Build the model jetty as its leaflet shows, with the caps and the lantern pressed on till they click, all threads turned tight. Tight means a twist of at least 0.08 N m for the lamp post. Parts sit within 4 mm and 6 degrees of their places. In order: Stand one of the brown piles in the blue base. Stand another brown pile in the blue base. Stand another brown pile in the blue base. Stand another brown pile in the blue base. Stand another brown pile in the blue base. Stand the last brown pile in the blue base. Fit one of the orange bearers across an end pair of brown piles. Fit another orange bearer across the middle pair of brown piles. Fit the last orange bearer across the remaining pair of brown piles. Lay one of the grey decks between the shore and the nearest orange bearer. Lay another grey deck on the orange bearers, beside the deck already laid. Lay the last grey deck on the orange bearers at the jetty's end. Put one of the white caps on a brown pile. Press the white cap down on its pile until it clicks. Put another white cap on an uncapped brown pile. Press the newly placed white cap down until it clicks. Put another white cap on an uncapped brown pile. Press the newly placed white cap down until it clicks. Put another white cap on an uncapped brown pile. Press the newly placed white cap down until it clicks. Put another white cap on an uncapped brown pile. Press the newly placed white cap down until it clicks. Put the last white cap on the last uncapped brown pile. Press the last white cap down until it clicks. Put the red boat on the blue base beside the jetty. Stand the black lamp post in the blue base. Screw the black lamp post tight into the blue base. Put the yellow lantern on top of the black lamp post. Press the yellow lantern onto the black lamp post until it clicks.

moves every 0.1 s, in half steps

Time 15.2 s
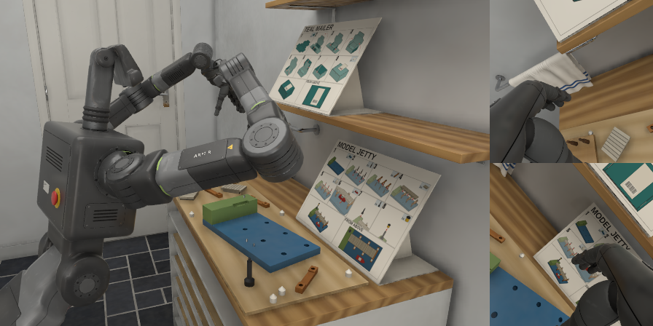C516 R512560513500600500576500565096t515488623i521606624m504606625r487607622l472604602e513544427 L485552605500600500424500436096t515512623i521394624m504394625r487393622l472396602e398540608

R497498501 L497498501
R497500501 L497500501
Re499496497 Le498498499
R498500499
R498498499e495482490 L498498499e492486497
Re492478487 Le489482498
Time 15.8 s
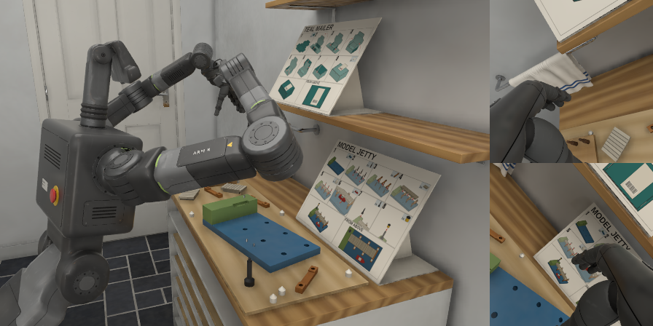C516 R513560513500600500576500565096t515488623i521606624m504606625r487607622l472604602e513542426 L485552605500600500424500436096t515512623i521394624m504394625r487393622l472396602e398539608

Re490472486 Le487478494
Re493474488 Le489482498
Re490468486 Le487474494
Re490468486 Le487474494
Re492468487 Le486474496
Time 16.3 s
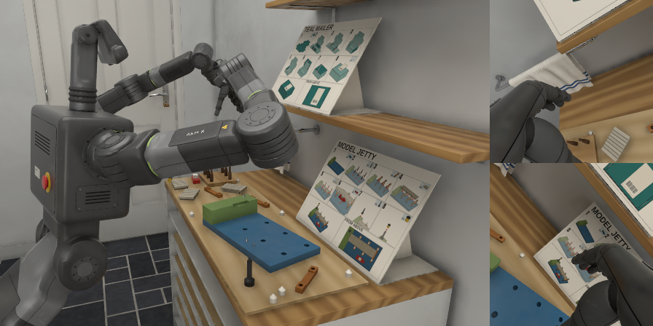C516 R513560513500600500576500565096t515488623i521606624m504606625r487607622l472604602e510535423 L485552605500600500424500436096t515512623i521394624m504394625r487393622l472396602e394532607

Re490468489 L497498501e486476496
R497498501e492470490 Le491478496
Re494476494 Le492482497
R497494501e496480495 L497496501e495484497
Re498486496 L496496500e497486498
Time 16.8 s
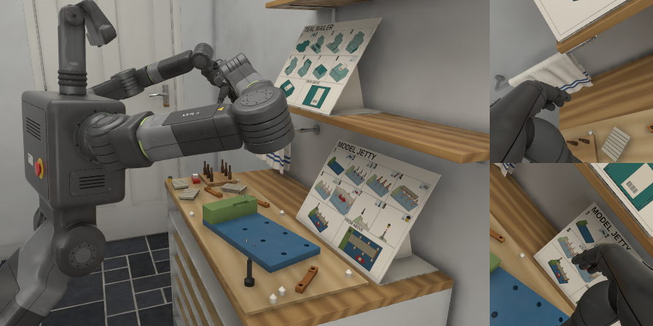C516 R513560513500600500576500565096t515488623i521606624m504606625r487607622l472604602e509528421 L485552605500600500424500436096t515512623i521394624m504394625r487393622l472396602e392527606

hold
R497498498
hold
L498494499
hold
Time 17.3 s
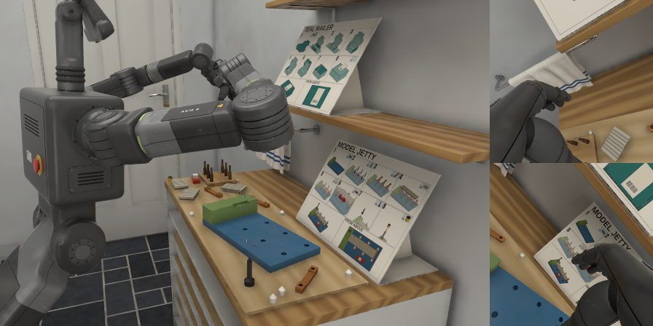C516 R513560513500600500576500565096t515488623i521606624m504606625r487607622l472604602e508527420 L485552605500600500424500436096t515512623i521394624m504394625r487393622l472396602e391526606

hold
L479506499
L459518497
L427538495
L400554492
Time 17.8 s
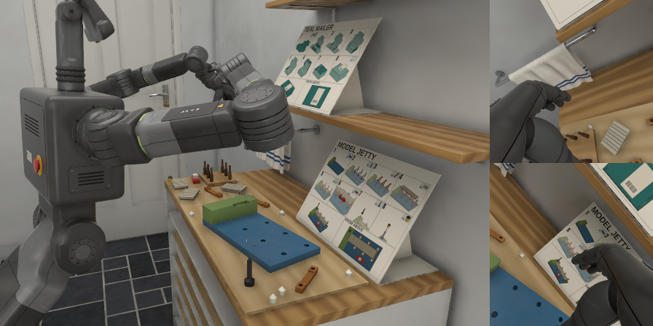C516 R513560513499600500576500565096t515488623i521606624m504606625r487607622l472604602e508527420 L478556604500600500424500436096t515512623i521394624m504394625r487393622l472396602e385528609

L384564492
L386562493e390534522
L410548492e411522512
L439532494
L472514496
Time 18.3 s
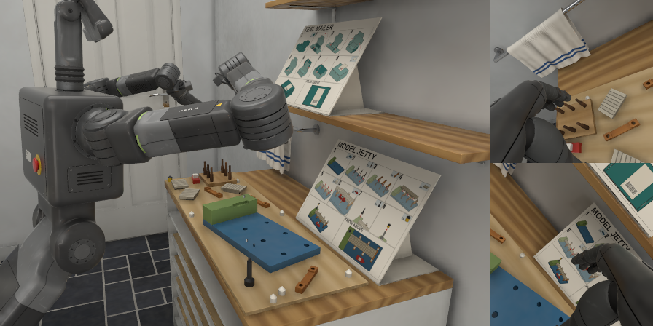C516 R512559513500600500576500565096t515488623i521606624m504606625r487607622l472604602e508527420 L455569602500600500424500436096t515512623i521394624m504394625r487393622l472396602e362536614

L489506498500500500500
hold
L498496499
hold
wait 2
L497494498
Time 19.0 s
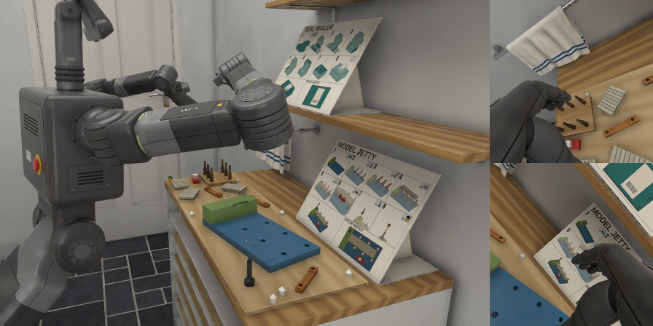C516 R512560513500600500576500565096t515488623i521606624m504606625r487607622l472604602e508527420 L453570602500600500424500436096t515512623i521394624m504394625r487393622l472396602e361536614

hold
hold
hold
hold
B500498493
B499494480
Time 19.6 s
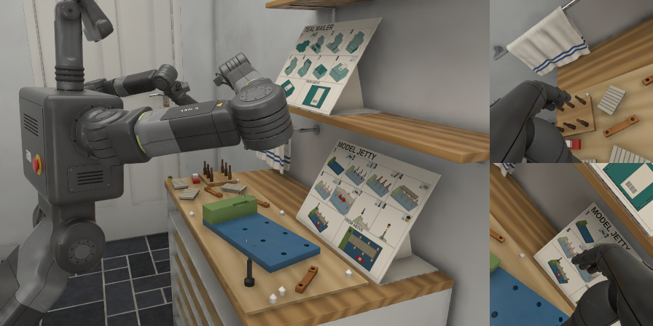C516 R512560512500600500577500564096t515488623i521606624m504606625r487607622l472604602e508527419 L454569602500600500423500436096t515512623i521394624m504394625r487393622l472396602e362536614

B499488465
B498484452
B498480440
B497478433
B497476428
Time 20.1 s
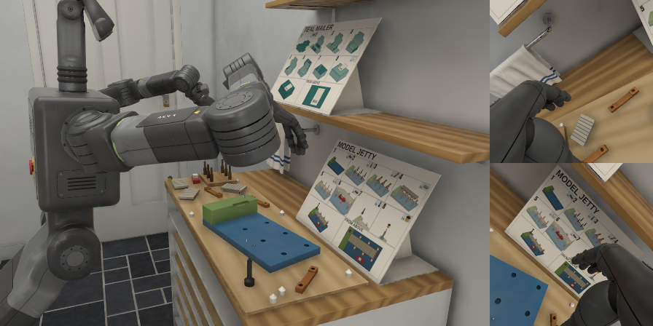C516 R520560481500600500587500549096t515488623i521606624m504606625r487607622l472604602e499527391 L479569580500600500413500451096t515512623i521394624m504394625r487393622l472396602e391536609

B497476426
B497477428
B497479434
B498482443
B498485454
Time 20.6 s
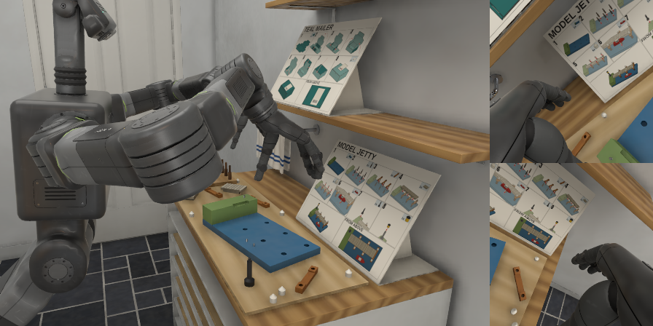C516 R521560438500600501597500526096t515488623i521606624m504606625r487607622l472604602e478527357 L506569544500600500403500474096t515512623i521394624m504394625r487393622l472396602e427536595

B499490468
B499494483
L498498506
hold
hold
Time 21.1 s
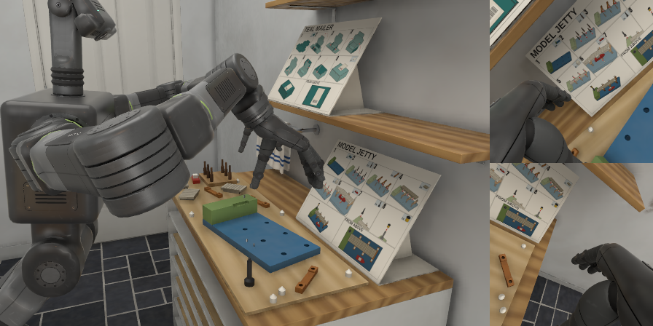C516 R520560429500600500598500520096t515488623i521606624m504606625r487607622l472604602e472527349 L511569535500600500402500480096t515512623i521394624m504394625r487393622l472396602e435536590

hold
hold
E503500
E521499
E551499
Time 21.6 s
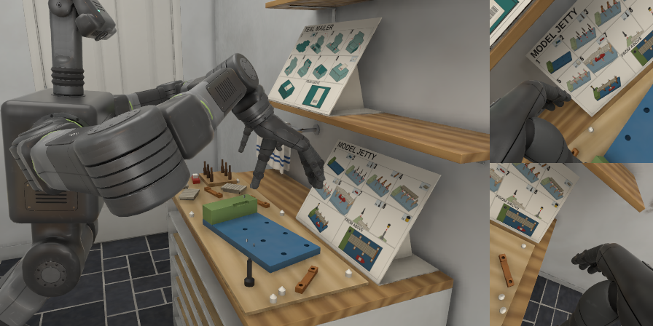C516 R520560428500600500598500520096t515488623i521606624m504606625r487607622l472604602e472527349 L511569535500600500402500480096t515512623i521394624m504394625r487393622l472396602e436536590

E583498
E604498
E606497
E588498
E555498
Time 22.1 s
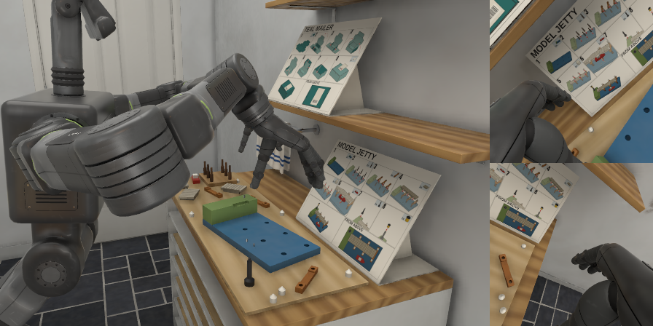C516 R520560429500600500598500520096t515488623i521606624m504606625r487607622l472604602e472527349 L511569535500600500402500480096t515512623i521394624m504394625r487393622l472396602e436536590

hold
hold
hold
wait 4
Lr500502501
Li501500500m501500500r500525500l501510505
